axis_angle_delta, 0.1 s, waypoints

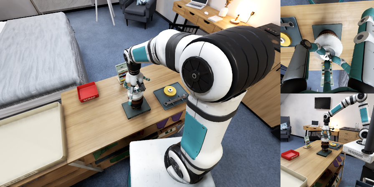R 476 168 234, 0 -1 -100, 60 80 -1, 25, tips 0 -21 132, 111 -36 131, 12 17 133, -12 17 132, -108 -35 133. Base. Head -5 54. Camera 14 181 821, 59 -6 -81, -9 -100 0

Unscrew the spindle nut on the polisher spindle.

position: 0.0 0.0 -0.1; rotation: 0.00 0.00 -1.00 37.3; gripper: 2.4; thumb: 0.0 0.0 0.0; index: 0.2 -0.1 -0.2; middle: 0.0 0.0 0.0; ring: 0.0 -0.1 0.0; little: -0.6 -0.2 -0.5
base: 0.0 0.0 0.0
head: 0.1 0.0
